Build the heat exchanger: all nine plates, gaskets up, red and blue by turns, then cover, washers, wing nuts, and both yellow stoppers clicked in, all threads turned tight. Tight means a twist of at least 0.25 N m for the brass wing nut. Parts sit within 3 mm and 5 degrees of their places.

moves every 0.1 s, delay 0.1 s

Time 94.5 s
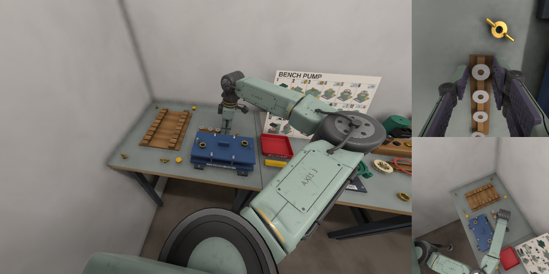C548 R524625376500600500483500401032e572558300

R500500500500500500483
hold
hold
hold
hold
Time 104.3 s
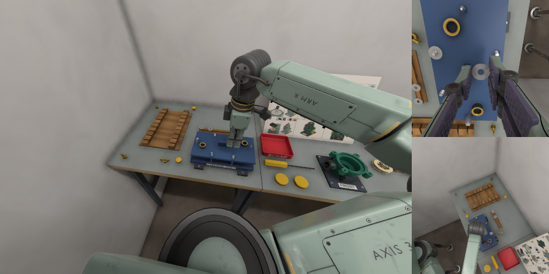C548 R524595329500600501483501401021e582544263

R502501488
hold
R500500500
hold
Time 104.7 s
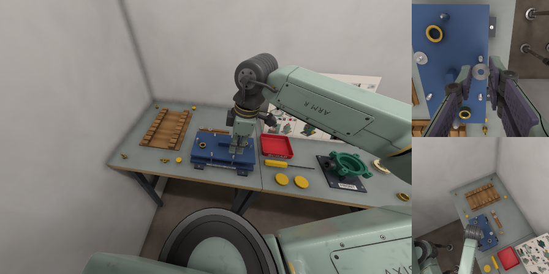C548 R524595325499600500483500401021e584545257

R500501500
R500508500
R500516501
R500522501
R499524500
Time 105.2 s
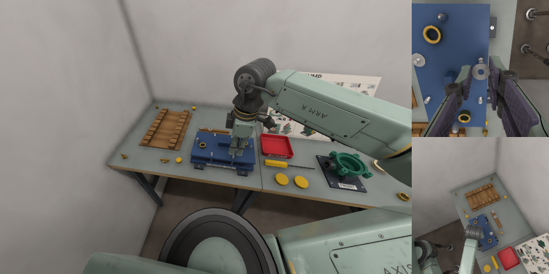C548 R524599325499600500483500401021e584546257

R500519499
R500513500
R500507500
R500505500
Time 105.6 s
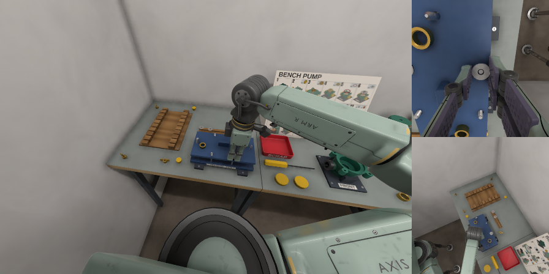C548 R524607325499600500483500401021e585549258

hold
hold
hold
R500500500500500500510
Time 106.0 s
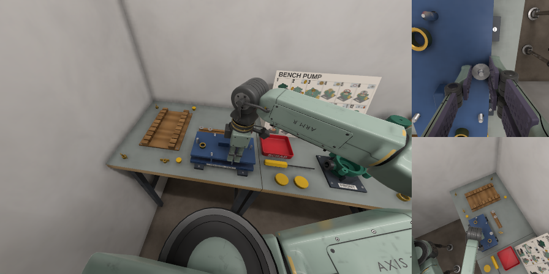C548 R524608325499600500483500401021e585549257

hold
hold
hold
hold
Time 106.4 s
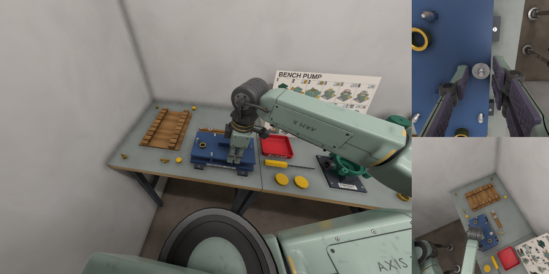C548 R524608325499600500483500401032e585549257

hold
R500496500
R500489500
R499481502e498495502
R498476506
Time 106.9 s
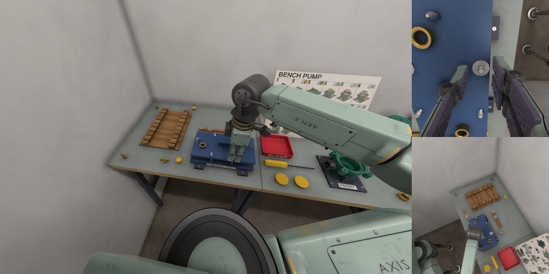C548 R524604325499600500483500401032e585548258

R494479517
R488489532
R483498544
R480500552e484503556
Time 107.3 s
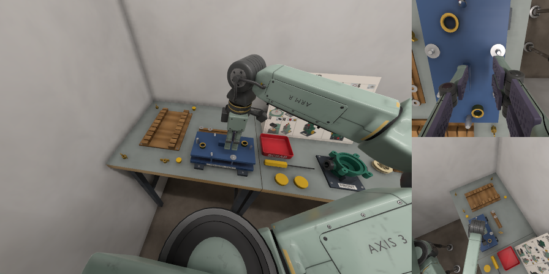C548 R520598338499600500483500401032e580543271

R480500555e483515560
R480501555e479512554
R479505555e474506549
R480511553e472506545
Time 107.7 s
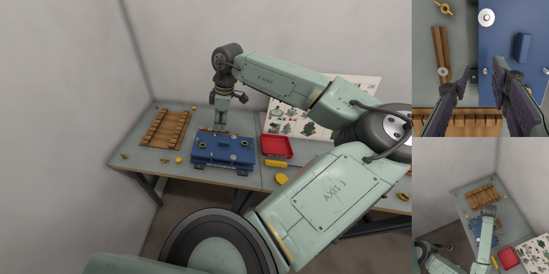C548 R512598359499600499483499401032e574547290

R483523547e476512538
R487537537e483519530
R491542525e490522521
R495537514502500499500e496518512
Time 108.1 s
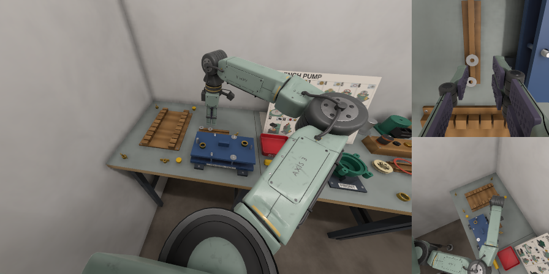C548 R505612378499600499483499401032e562554309

R498527506
R499516502501500500500
R500507500
hold
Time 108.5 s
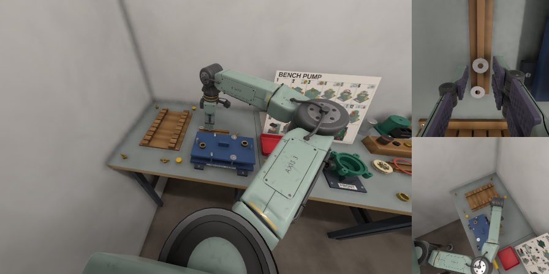C548 R504620379500600500483500401032e562558310

R501501500
hold
hold
R500504500
R500509501
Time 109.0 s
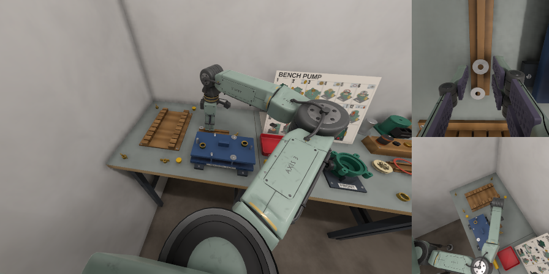C548 R504621380500600500483500401032e562559310

R500511501
R500510501
R500506500
hold
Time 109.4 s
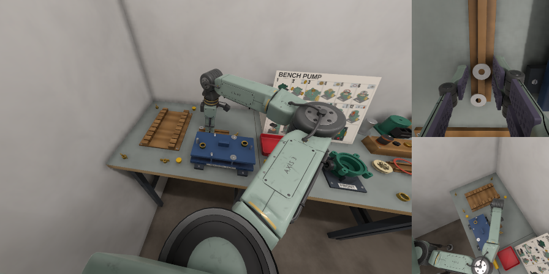C548 R504625380500600500483500401032e563560311

hold
R500500500500500500483
hold
hold
hold
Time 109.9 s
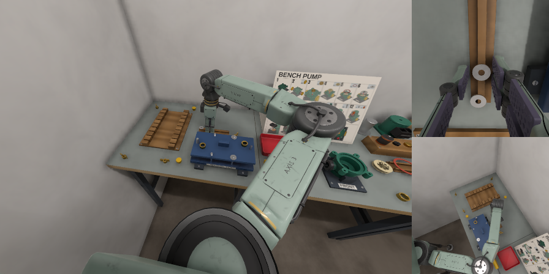C548 R504625380500600500483500401024e563560311

hold
hold
hold
hold
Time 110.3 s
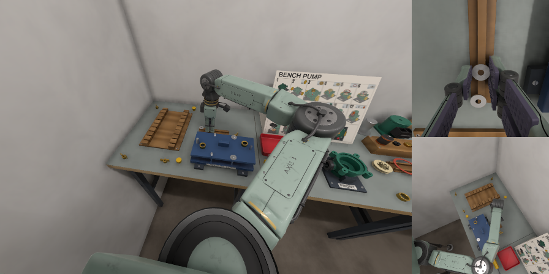C548 R504625380500600500483500401021e563560311

R500492500500500500504
R500482499
R500468496
R500458490
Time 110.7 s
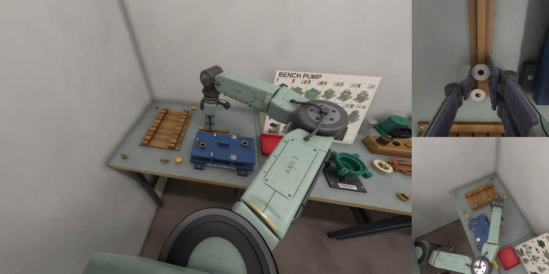C548 R504617379500600501483501401021e562556310

R500453479
R500456467499500500500
R500468455e515484473
R499480445
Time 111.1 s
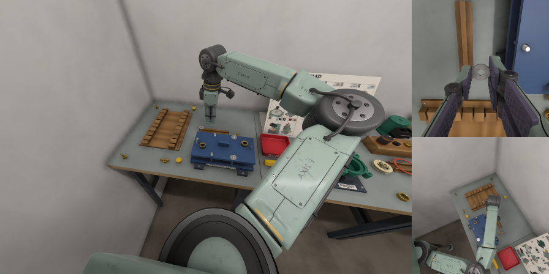C548 R504599366500600501483501401021e566547301

R500490440499499500500
R500495440
R500497442e518498467
R500497446
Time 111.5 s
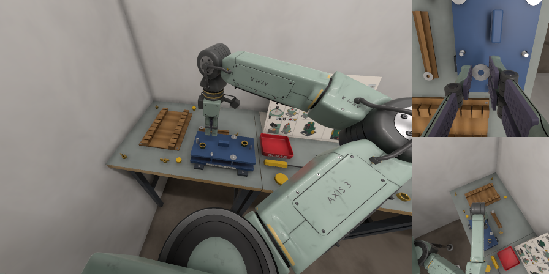C548 R504596341500600501484502401021e575543285

R500498460498499500500
R499500475
R499500489
hold
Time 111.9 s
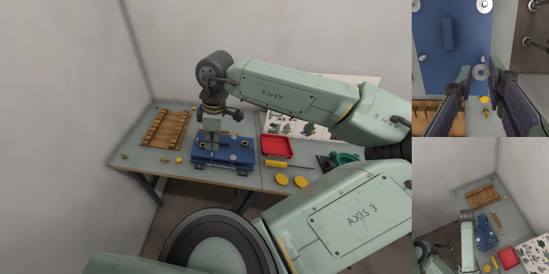C548 R504595329501600500485500401021e578543278

hold
hold
R500508500
R500517500
R500523500
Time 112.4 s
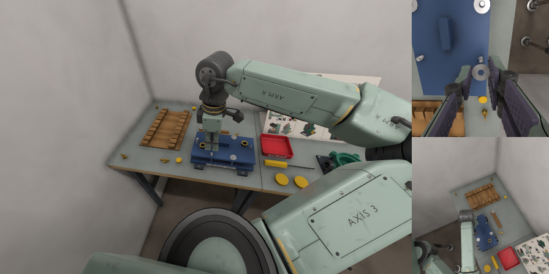C548 R504598328501600500485500401021e578544278

R500525500
R500520500e504511502
R500512500
R500507500
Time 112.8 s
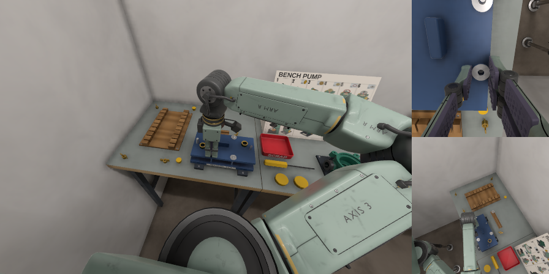C548 R504606328500600500485500401021e579548279

R500505500
R500503500
hold
hold
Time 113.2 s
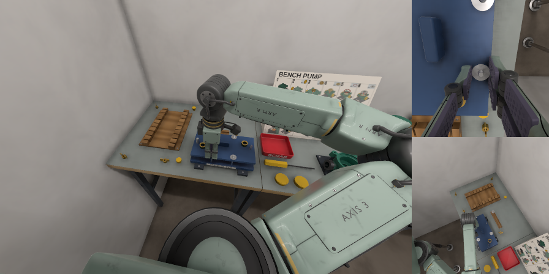C548 R504608328500600500485500401021e579548279

R500500500500500501510
hold
R500500500500500500500
hold
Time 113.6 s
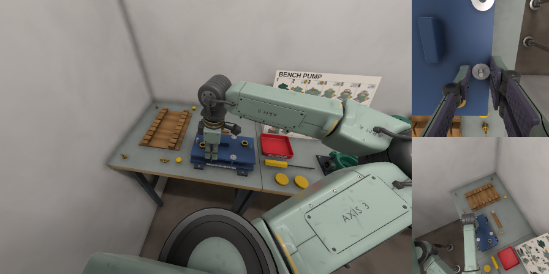C548 R504608328500600500485500401031e580548279

R500498500
R500491500
R500483501
R499477507
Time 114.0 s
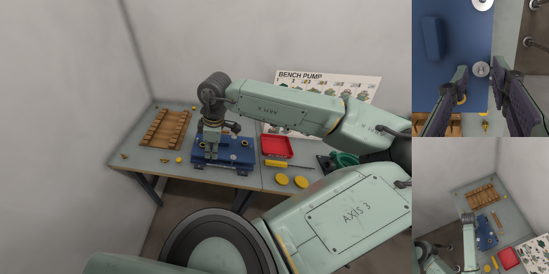C548 R504606328500600500485500401031e579548279

R497477516
R492486533
R489495549500501500500e481498537
R487500559e476501543
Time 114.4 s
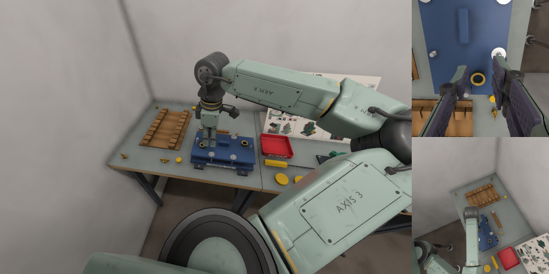C548 R501598342500600499484499401031e573544288

R487502562e473503543
R487504564e470506543
R487510563e470510540
R489526554502501500500e475517535
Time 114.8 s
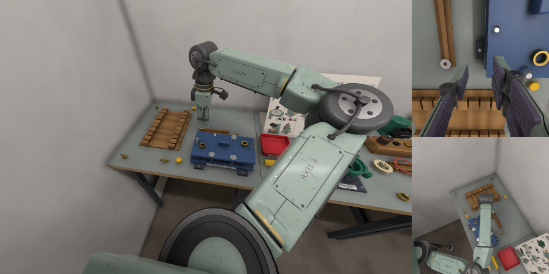C548 R495600369500600499484499401031e560546307

R491539542
R494543528
R497539516
R499526507
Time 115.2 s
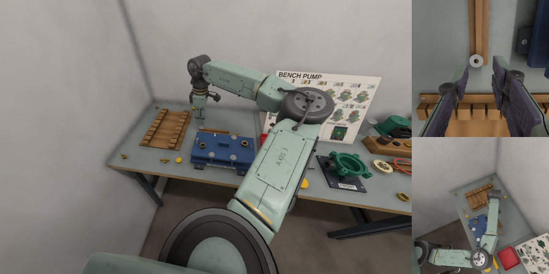C548 R493615381500600499483499401031e555554315

R500514502
R500505500
hold
hold
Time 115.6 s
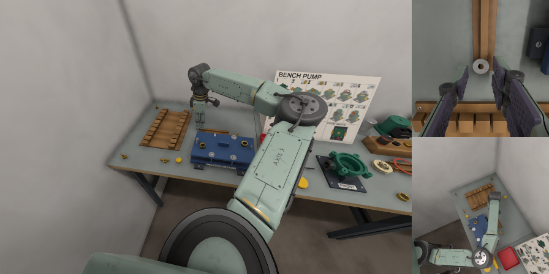C548 R492620383500600500483500401031e555557317

hold
R500504500
R500509500
R500511500
R500510500
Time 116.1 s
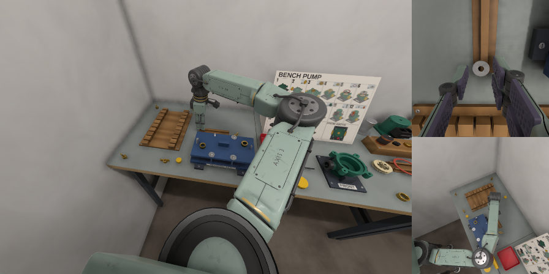C548 R493623383500600500483500401031e555558317

R500506500
hold
hold
R500500500500500500483
hold
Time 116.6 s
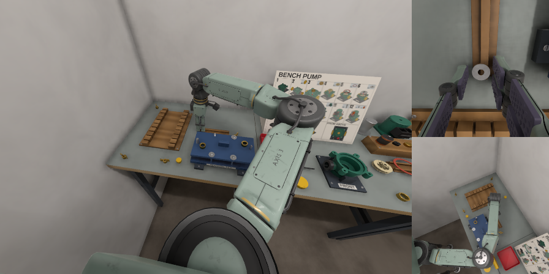C548 R493625383500600500483500401031e555559317

hold
hold
hold
hold
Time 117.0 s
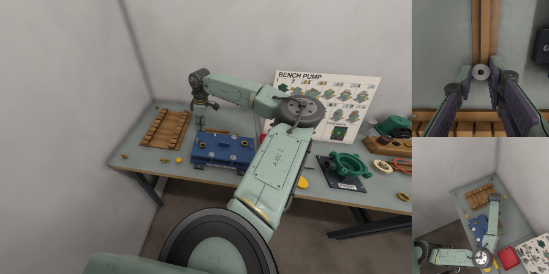C548 R493625383500600500483500401022e555559317

hold
hold
R500493500500500500504
R500485500
R502473497
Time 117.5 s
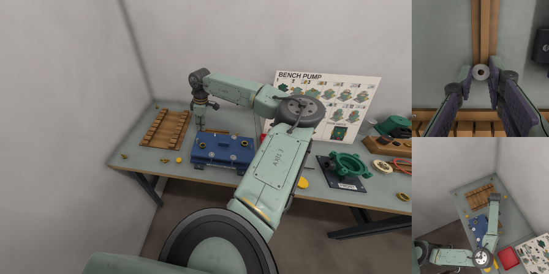C548 R492623383500600500483500401021e555558317

R504463492
R509457484
R514457476
R519463467499500500500e520483472
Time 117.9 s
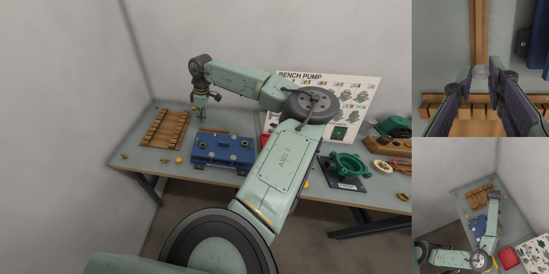C548 R494609379500600501483501401021e557551313

R522472460e524488468
R523483458
R521491461
R516496471
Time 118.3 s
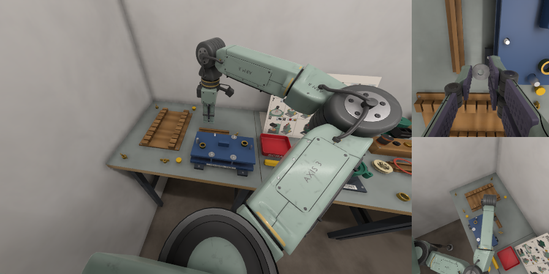C548 R503596363500600501483501401021e567545299

R510498483
R505500492
hold
hold
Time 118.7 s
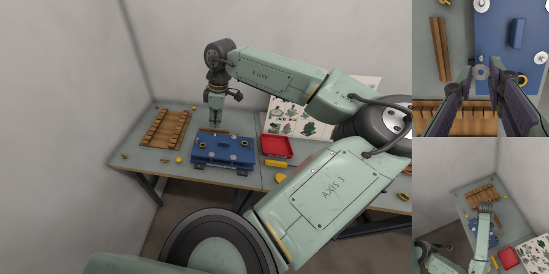C548 R508595354500600500483500401021e572544291

hold
R500508500
R500516500
R500523500
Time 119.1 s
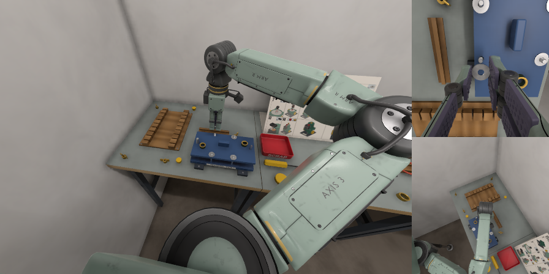C548 R508598354500600500483500401021e572545291

R500525500
R500520500
R500512500
R500507500
